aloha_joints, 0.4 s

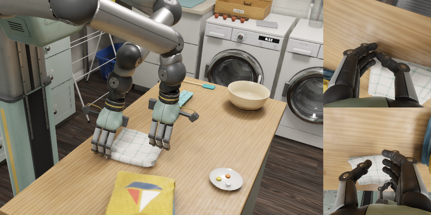R joints 101 15 -123 85 -62 16 -116, 560 -94 80, -5 0 -100, 10 -99 -1, 24, tips 0 -21 145, 23 19 146, 0 20 147, -23 19 147. L joints 79 -1 -105 91 -58 -7 101, 386 -162 18, -8 -29 -96, -22 94 -26, 0, tips 0 7 142, 23 -8 146, 0 -9 147, -23 -9 146. Torso joints 843. Base. Camera 915 -909 708, -36 79 -50, 89 44 6
[1.371, -0.022, -1.835, 1.582, -1.019, -0.128, 1.766, 0.00, 0.000, 0.007, 0.142, 0.023, -0.008, 0.146, 0.000, -0.009, 0.147, -0.023, -0.009, 0.146, 1.761, 0.253, -2.143, 1.478, -1.078, 0.271, -2.017, 0.19, 0.000, -0.021, 0.145, 0.023, 0.019, 0.146, 0.000, 0.020, 0.147, -0.023, 0.019, 0.147, 0.843, 0.000, 0.000, 0.000]

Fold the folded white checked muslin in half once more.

[1.343, -0.021, -1.819, 1.601, -1.028, -0.205, 1.899, 0.03, 0.000, 0.011, 0.144, 0.023, -0.008, 0.146, 0.000, -0.009, 0.146, -0.023, -0.010, 0.147, 1.761, 0.253, -2.143, 1.477, -1.078, 0.272, -2.019, 0.19, 0.000, -0.022, 0.145, 0.023, 0.019, 0.146, 0.000, 0.019, 0.147, -0.023, 0.019, 0.146, 0.843, 0.000, 0.000, 0.000]
